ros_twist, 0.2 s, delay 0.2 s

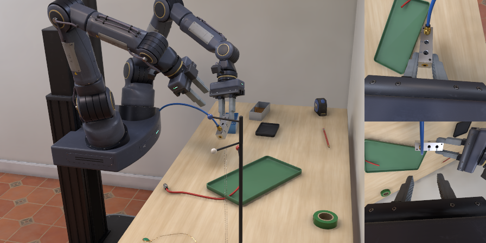R 461 -262 271, 52 41 -75, -2 88 47, 46. L 508 -142 159, 10 -53 -84, -94 24 -26, 25. Camera 818 -1571 734, -29 88 -37, 96 29 -4

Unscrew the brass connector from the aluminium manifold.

right_twist: {linear: {x: 0.030, y: 0.034, z: -0.092}, angular: {x: -0.03, y: 0.11, z: 0.16}}
right_gripper: {position: 0.046}
left_twist: {linear: {x: 0.000, y: 0.000, z: 0.000}, angular: {x: 0.00, y: 0.00, z: 0.00}}
left_gripper: {position: 0.000}
